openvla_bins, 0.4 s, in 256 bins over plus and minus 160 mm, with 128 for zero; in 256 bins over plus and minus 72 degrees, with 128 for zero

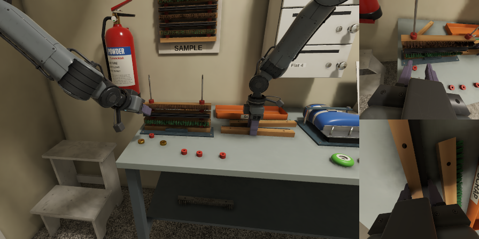R 318 45 815, 3 91 42, 17 -41 90, 44. L -139 -34 708, 34 20 92, 92 14 -37, 36. Base. Camera 402, -3 -91 -41

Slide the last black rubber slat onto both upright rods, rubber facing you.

123 101 111 130 138 133 78 128 128 128 128 128 128 98 128 128 128
